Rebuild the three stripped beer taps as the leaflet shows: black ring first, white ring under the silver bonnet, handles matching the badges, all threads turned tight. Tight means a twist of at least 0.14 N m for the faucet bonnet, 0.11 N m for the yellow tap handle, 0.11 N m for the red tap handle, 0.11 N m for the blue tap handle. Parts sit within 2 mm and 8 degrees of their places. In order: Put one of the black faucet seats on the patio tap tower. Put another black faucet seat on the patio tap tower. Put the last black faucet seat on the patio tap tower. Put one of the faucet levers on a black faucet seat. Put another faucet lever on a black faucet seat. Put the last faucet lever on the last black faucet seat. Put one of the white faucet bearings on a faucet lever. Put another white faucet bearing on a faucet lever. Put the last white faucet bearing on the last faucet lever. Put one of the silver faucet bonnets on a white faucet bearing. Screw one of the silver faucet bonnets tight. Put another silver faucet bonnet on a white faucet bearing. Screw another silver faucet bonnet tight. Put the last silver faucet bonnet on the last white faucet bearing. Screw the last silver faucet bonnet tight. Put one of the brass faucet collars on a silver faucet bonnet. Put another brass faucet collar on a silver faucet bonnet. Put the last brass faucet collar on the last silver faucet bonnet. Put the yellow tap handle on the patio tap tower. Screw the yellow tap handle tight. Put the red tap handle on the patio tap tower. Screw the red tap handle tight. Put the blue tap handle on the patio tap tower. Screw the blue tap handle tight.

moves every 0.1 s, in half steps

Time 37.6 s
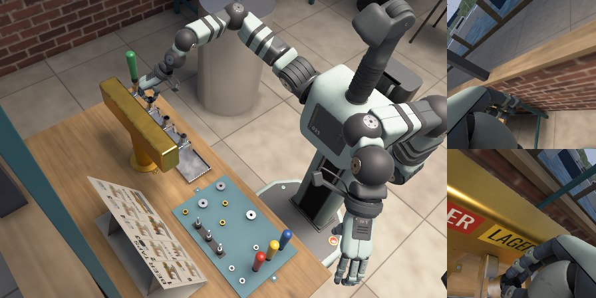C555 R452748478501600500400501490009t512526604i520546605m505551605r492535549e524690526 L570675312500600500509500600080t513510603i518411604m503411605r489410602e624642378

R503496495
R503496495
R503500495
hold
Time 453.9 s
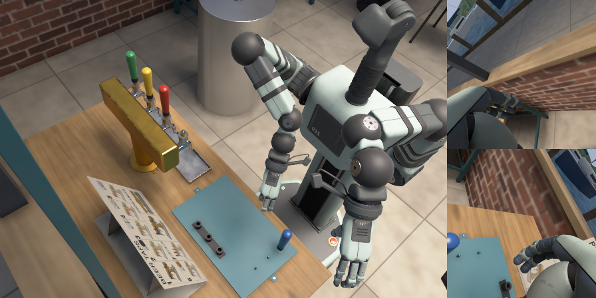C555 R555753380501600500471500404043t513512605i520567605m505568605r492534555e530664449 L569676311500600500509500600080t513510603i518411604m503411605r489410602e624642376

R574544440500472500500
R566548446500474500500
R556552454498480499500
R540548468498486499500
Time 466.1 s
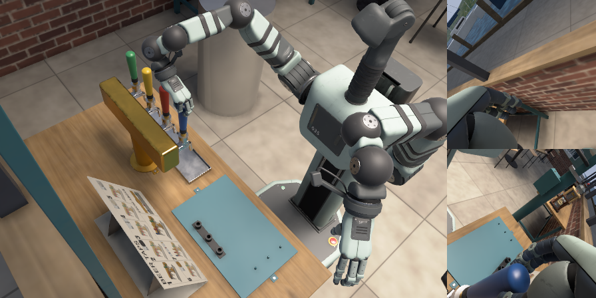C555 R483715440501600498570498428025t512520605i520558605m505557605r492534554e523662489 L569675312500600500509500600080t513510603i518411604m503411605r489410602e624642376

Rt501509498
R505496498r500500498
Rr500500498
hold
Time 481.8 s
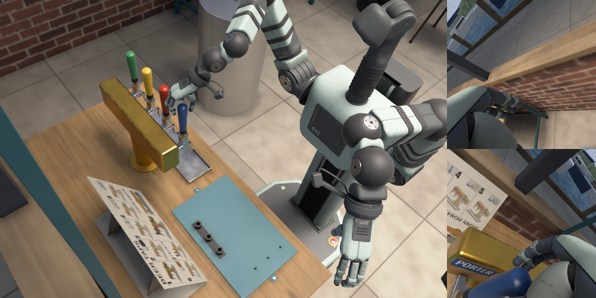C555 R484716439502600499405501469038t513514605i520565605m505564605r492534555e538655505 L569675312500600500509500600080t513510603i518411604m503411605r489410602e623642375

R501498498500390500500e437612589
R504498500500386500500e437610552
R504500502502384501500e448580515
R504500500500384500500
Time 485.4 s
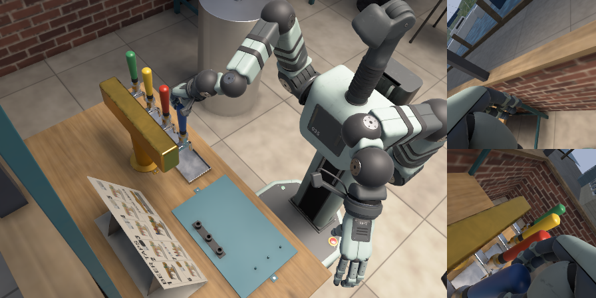C555 R483716439502600499430502571029t512519604i520561605m504560605r492536547e548645463 L569675312500600500509500600080t513510603i518411604m503411605r489410602e624642375

R503500499500466500500t500494500i500505500m501505500r500499504
R502498501500436500500t500497500i500502500r500498505e499488575
R501498503500410500500i500499500r500499505
R503498504498406499500r500499504e487506623
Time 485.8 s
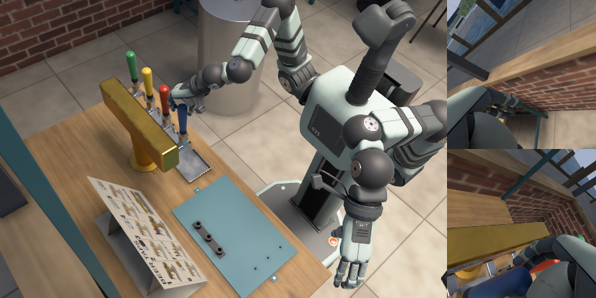C555 R483716439502600499409502540039t513514604i520566605m505565605r492534552e549643479 L569676311500600500509500600080t513510603i518411604m503411605r489410602e624642375

R501498503498412499500e451540632
R500500500500410500500e425574637
R498502499500400500500e425598631
R500500500500392500500e436608609
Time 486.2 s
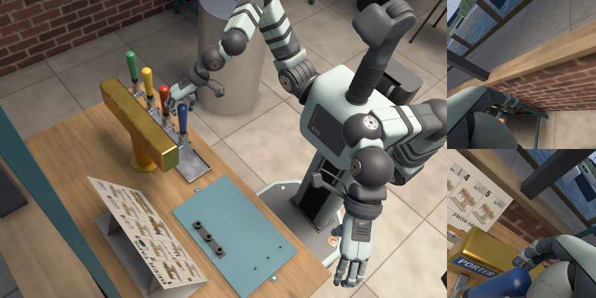C555 R483716439502600499408502462038t513514604i520564605m505565605r492533555e536657508 L569675312500600500509500600080t513510603i518411604m503411605r489410602e623642375

R504498500499388502500r500500501e438614577
R504498500500386500500e440602537
R504500500500384500500e455562501
R503500499502384501500
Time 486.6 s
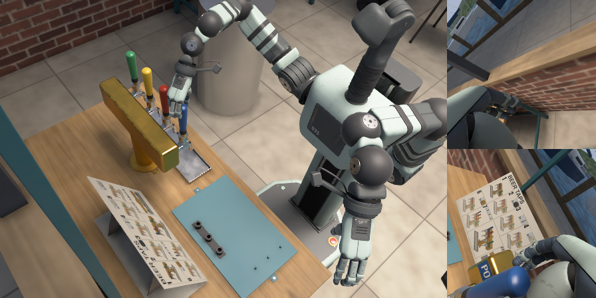C555 R483716439502600499468499405038t513514604i520564605m505565605r492533556e525677518 L569675312500600500509500600080t513510603i518411604m503411605r489410602e623642375

R504498497501382503500
R505498498499384502500t500503500i500498500m500498500
R507500499498390499500t500506500i500494500m500494500
R506498501498406499500t500509500i500491500m500491500
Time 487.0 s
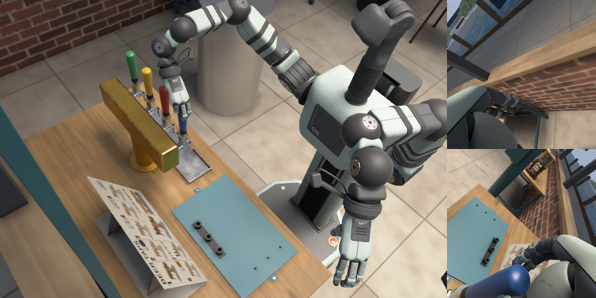C555 R483716439501600499551498414034t513516605i520562605m505563605r492533556e522667500 L569675312500600500509500600080t513510603i518411604m503411605r489410602e624642375

R504496500500446500500t500511500i500490500m500490500
Rt500503500i499499500m500499500
Rt501513496i499496498m500497498r500500498
R505498504t502523492i498492497m500493496
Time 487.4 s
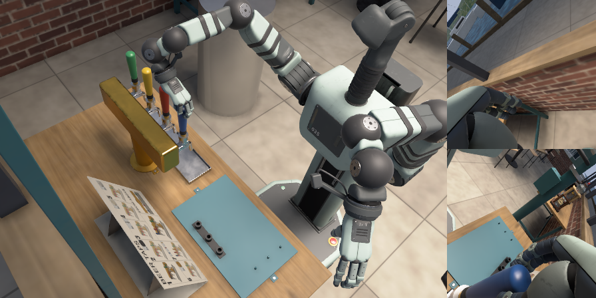C555 R483716439501600499570498428026t513520605i520559605m505559605r492533555e523663490 L569675311500600500509500600080t513510603i518411604m503411605r489410602e624642375

Rt502524491i499489496m500490495r500500497
Rt502524491i498485496m500487495
R504498497500520500500t502523492r500500498
R503498499499546502500r500500498
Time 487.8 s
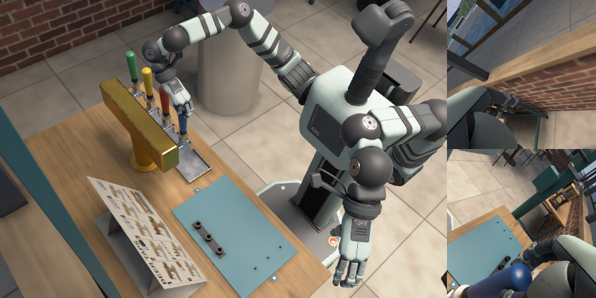C555 R483716439501600499565498424024t513522604i520558605m505558605r492533552e523664492 L569676311500600500509500600080t513510603i518411604m503411605r489410602e623642375

R503498504499576502500r500500498
R503498504500600500500
R501498503500614500500t503524492r500500498
R500498500500618500500
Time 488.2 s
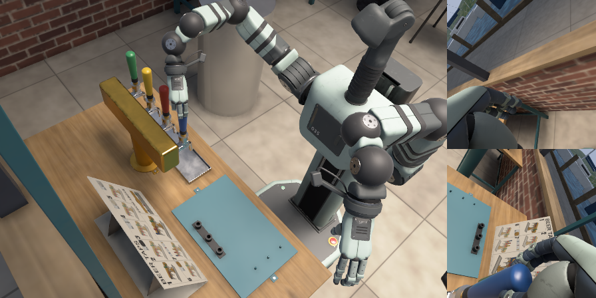C555 R483716440501600499502499400024t512522604i520558605m505558605r492533550e523676514 L569675312500600500509500600080t513510603i518411604m503411605r489410602e624642375

R502496496500616500500
R502496496500616500500i498487496m499488496r500501498e508488502
R501498498499616502500
R503498499499616502500
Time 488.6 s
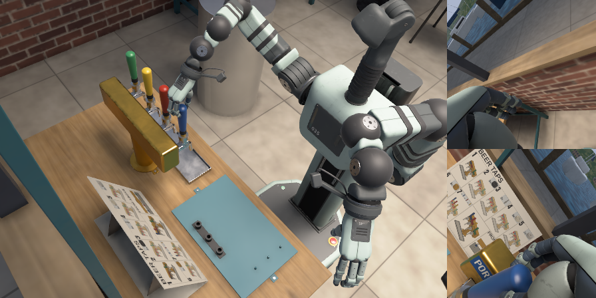C555 R483717439502600499425501434024t510521604i520558605m505558605r492534548e525674516 L569675312500600500509500600080t513510603i518411604m503411605r489410602e623642375

R503498499500616500500t506524492r499501499e539390406
R503498499500616500500t509524492e567370372
R503496504499596502500t512525491i499489497m500487495r500501499e566402378
R503498499500476500500e482528529
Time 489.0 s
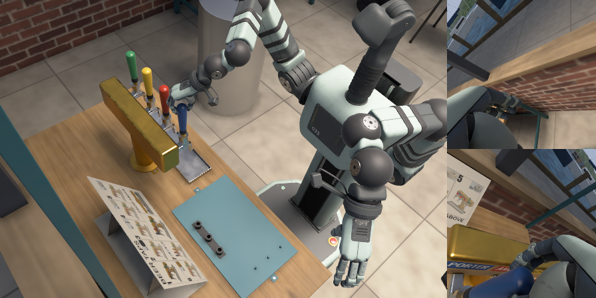C555 R484717439502600499400502509022t503522603i520555604m505559605r491535547e536651493 L569676311500600500509500600080t513510603i518411604m503411605r489410602e624642375

Rt517525491m499485494r500501500
hold
hold
hold
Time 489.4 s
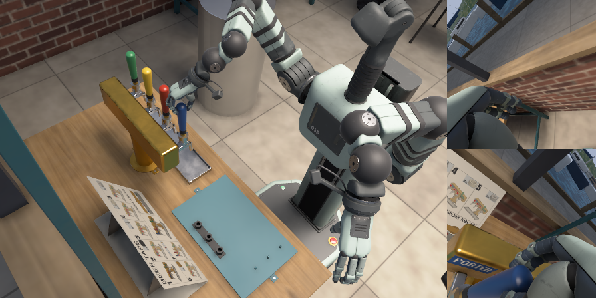C555 R483717440502600499402502482023t510522604i521556605m505559605r491536547e531659504 L569675313500600500509500600080t513510603i518411604m503411605r489410602e624642375

hold
Rt511524491i497488496m500486495
hold
R503498504500498500500
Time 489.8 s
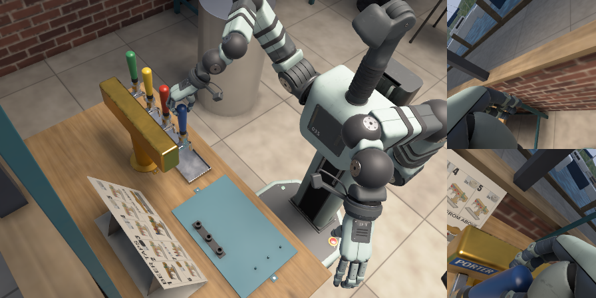C555 R484717439502600500402502482023t511522604i521556605m505558605r491536547e531659503 L569676311500600500509500600080t513510603i518411604m503411605r489410602e624642375

R501496503499486502500
R501494503497474501500
R501494503497470501500
R502494501499470502500
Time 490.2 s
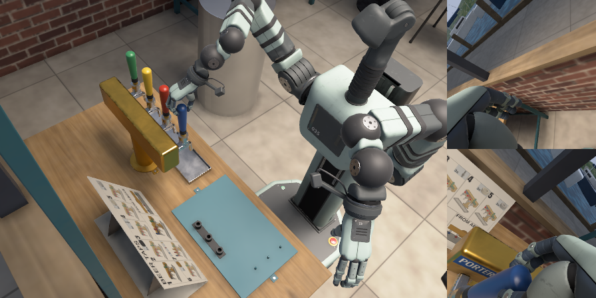C555 R483717440502600499406502465023t514521604i521557605m505557605r491536547e530663509 L569675312500600500509500600080t513510603i518411604m503411605r489410602e624642375

R503494499499468502500
R503494499500468500500
R504496497500468500500t503525491i497487496m500490496
R504496497499468502500e487528518
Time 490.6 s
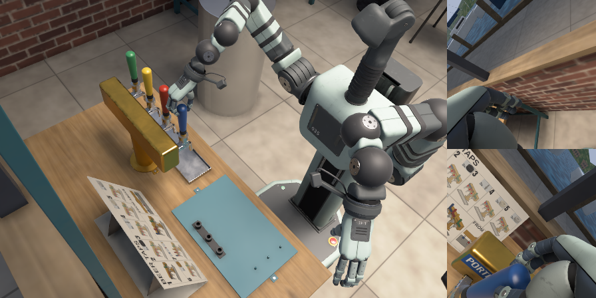C555 R483716439502600499418501443023t519521604i520557605m504556605r491536547e529668515 L569675312500600500509500600080t513510603i518411604m503411605r489410602e624642375

R504496500499470502500t500525491e481536515
R504496500500472500500t499518495i499490498m500493498
R503496499500482500500t499505499i500497499m500498499
Rt500499500i501500500m501500500
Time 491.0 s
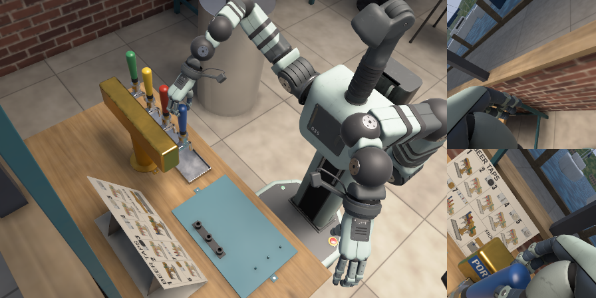C555 R483716440501600499430500428024t519521604i520558605m504557605r491536547e527673518 L569675312500600500509500600080t513510603i518411604m503411605r489410602e624642375

Rm500501500
R504496500t500499500i500501500
Rm500501500
Rt500498500i499503500m500502500
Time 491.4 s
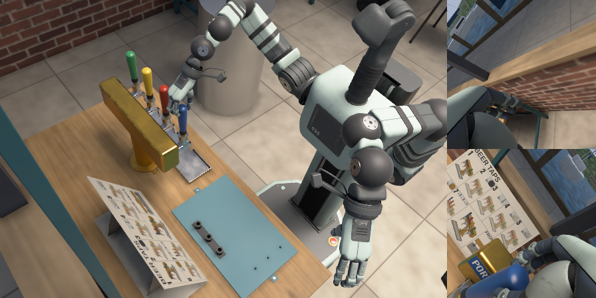C555 R483716439501600499430500428028t519518605i521560605m504558605r491536547e527673518 L569675312500600500509500600080t513510603i518411604m503411605r489410602e624642375

R503490499t498494500i499506500m500506500r500499502
R503480499t496492500i500509500m501509500r500498505
R504462500t495494500i500506500r500498506e503488490
R511450501t496500500i500499500m501501500r500499505
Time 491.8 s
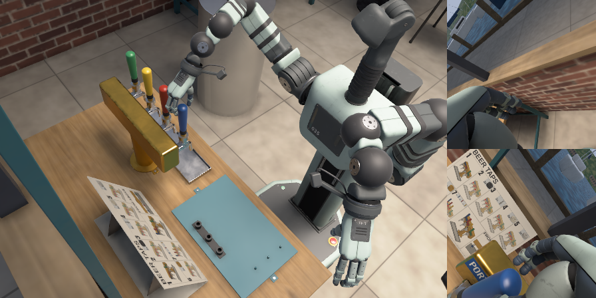C555 R483712439501600499430500428042t516512605i520568605m505566605r491534551e528671517 L569675312500600500509500600080t513510603i518411604m503411605r489410602e624642375

R534452499500504500500t497499500i500501500m500502500r500500504
R559458498500508500500t499496500i500504500m500505500
R581476497500510500500t499491500i500509500m500509500
R593492496500512500500t500489500i500510500m500511500
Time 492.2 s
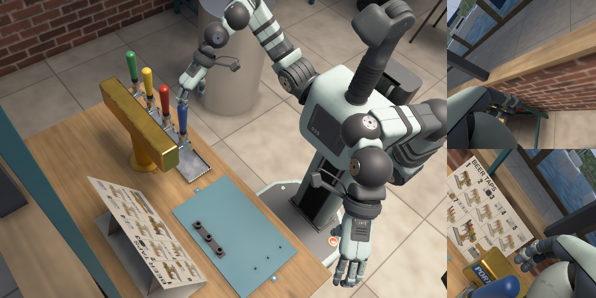C555 R494703439501600498427500432050t513508605i520571606m505571606r491534555e532667517 L569675312500600500509500600080t513510603i518411604m503411605r489410602e623642375

R595498497500514500500t500490500i500509500m500510500
R590498497500514500500
R581500497501512498500
R568500497501510498500
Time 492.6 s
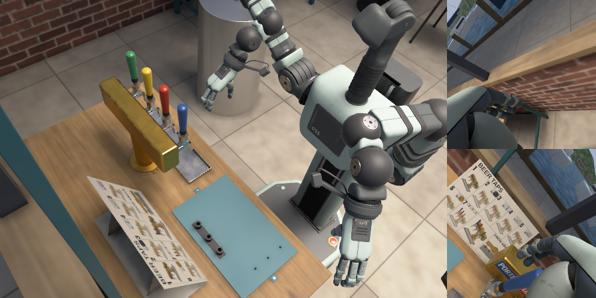C555 R514703438501600499421500439069t513498605i520580606m505581606r491534555e536663517 L569675312500600500509500600080t513510603i518411604m503411605r489410602e623642375

R548500497501508498500
R530498499
R515498501
R506500501500500500500
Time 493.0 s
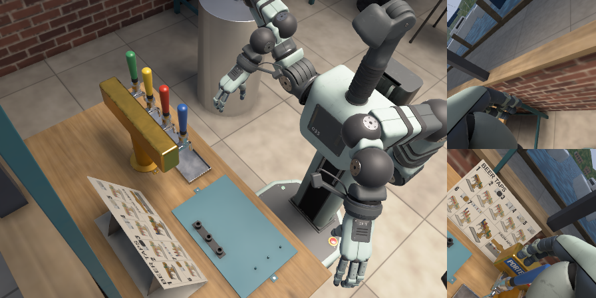C555 R521703438502600499418501442069t513498605i520580606m505581606r491534555e537661515 L569675311500600500509500600080t513510603i518411604m503411605r489410602e623642375

R502500501
hold
hold
hold
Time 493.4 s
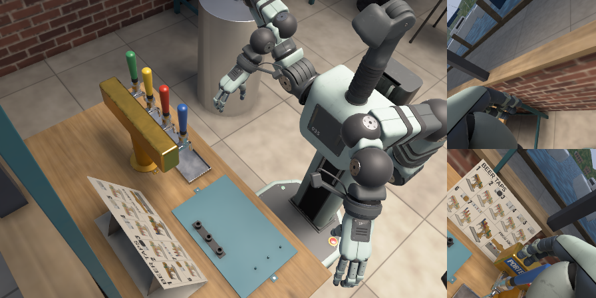C555 R521703438502600499418501442069t513498605i520580606m505581606r491534555e537661515 L569675312500600500509500600080t513510603i518411604m503411605r489410602e623642375

hold
R504498502
hold
hold
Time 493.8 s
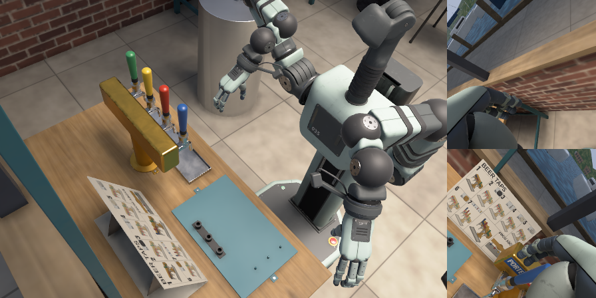C555 R521703438502600499418501442069t513498605i520580606m505581606r491534555e537661515 L569675312500600500509500600080t513510603i518411604m503411605r489410602e623642375

done
